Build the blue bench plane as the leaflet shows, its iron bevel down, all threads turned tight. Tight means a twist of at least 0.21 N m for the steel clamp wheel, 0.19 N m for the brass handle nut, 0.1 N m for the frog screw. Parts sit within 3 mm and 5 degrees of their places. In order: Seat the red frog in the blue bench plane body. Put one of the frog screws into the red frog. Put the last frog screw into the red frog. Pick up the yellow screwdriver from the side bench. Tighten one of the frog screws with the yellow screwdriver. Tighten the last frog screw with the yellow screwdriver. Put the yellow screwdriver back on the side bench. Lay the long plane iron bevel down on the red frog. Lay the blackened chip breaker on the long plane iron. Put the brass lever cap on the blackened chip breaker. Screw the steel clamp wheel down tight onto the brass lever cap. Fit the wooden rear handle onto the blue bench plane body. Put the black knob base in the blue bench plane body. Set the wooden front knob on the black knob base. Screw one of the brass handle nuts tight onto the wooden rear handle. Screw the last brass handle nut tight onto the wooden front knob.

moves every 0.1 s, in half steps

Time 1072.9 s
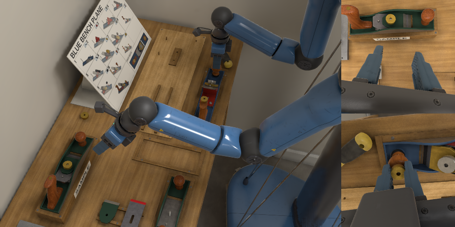C553 R547801535501600499479500402023e618756502 L450767420443582508543521588050e559744405

hold
hold
R500500500500498500509
hold
hold
hold
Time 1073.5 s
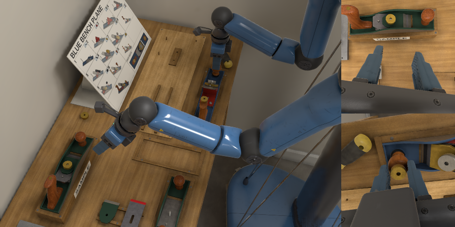C553 R547801535501600499478499402032e618756502 L450767420443582508543521588050e559744405

R500500500500492500500
R500500500500454500500
R500498500500412500500
R500498500500392500500
R500500500499390502500
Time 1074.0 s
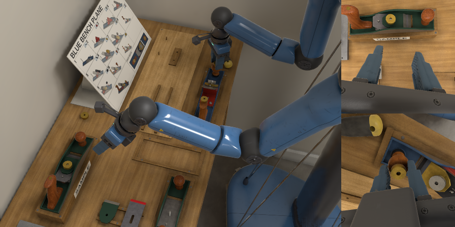C553 R546801535501600500543500410032e618756502 L450767420443582508543521588050e559744405

R500500500499390502500
R502500501500388500500
R502500501500388500500
R501500498500388500500
R500498500500388500500
